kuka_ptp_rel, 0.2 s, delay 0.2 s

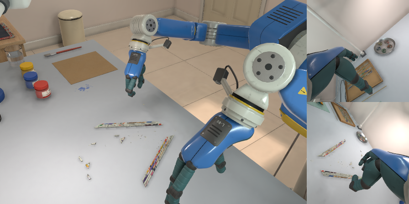R joints -21 70 36 107 95 -76 -30, 410 -500 130, 0 1 -100, 87 50 0, 22, tips 16 20 107, 17 72 107, 6 44 73. L joints 88 33 -53 91 57 -98 68, 611 -24 279, 0 0 -100, -100 0 0, 96, tips 15 12 123, 21 -106 124, 4 -106 125. Torso joints 492. Camera 878 190 692, -50 -64 -59, -79 61 1

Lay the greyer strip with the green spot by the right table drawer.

R: PTP_REL {A1 4.82, A2 -0.84, A3 -6.30, A4 -5.22, A5 1.36, A6 -1.55, A7 -9.99}
R: GRIP(20.5)
R: SET_thumb({thumb_x -0.3, thumb_y -1.3, thumb_z 0.2})
R: SET_index({index_x 0.2, index_y 0.4, index_z -0.2})
R: SET_middle({middle_x 0.1, middle_y 0.0, middle_z 0.2})
